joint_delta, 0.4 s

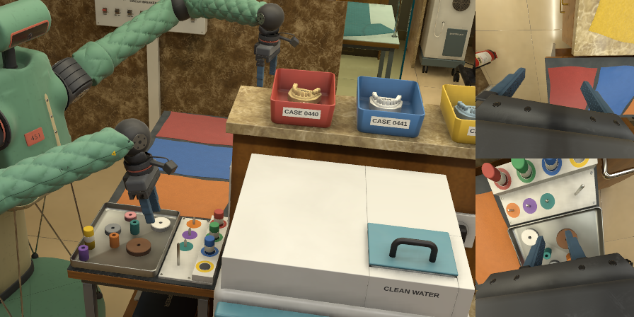R joints 108 60 -92 118 95 -89 45, 695 -274 103, 21 5 -98, 24 -97 0, 41. L joints 139 66 -124 101 110 -98 31, 699 501 184, 0 0 -100, 0 -100 0, 110. Torso joints 451. Base. Camera 1359 -1414 998, -32 81 -49, 92 39 4

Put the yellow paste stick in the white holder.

R521594505592522479499497 L500499500499500500500500 B500500500
